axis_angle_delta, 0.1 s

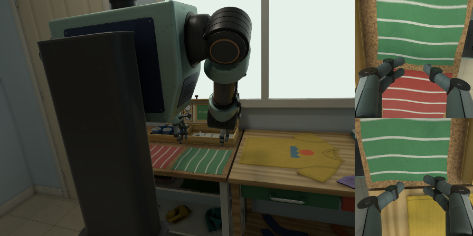R 593 -107 106, 3 15 -99, 100 0 3, 34, tips 0 -26 145, 12 25 146, -12 25 147. L 592 104 106, 2 -15 -99, -100 1 -2, 34, tips 0 26 145, 12 -25 147, -12 -25 147. Base. Camera -515 -341 599, 88 36 -30, 35 -93 -10

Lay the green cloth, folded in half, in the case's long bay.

right position: -0.3 0.2 -1.4; rotation: -0.94 0.35 0.00 1.6; gripper: 3.4; thumb: 0.0 0.0 0.1; index: 0.0 0.0 0.0; middle: 0.0 -0.1 0.0
left position: -0.1 0.0 -1.4; rotation: 1.00 0.03 0.00 1.5; gripper: 3.4; thumb: 0.0 0.0 0.1; index: 0.0 0.0 0.0; middle: 0.0 0.0 0.0
base: 0.0 0.0 0.0
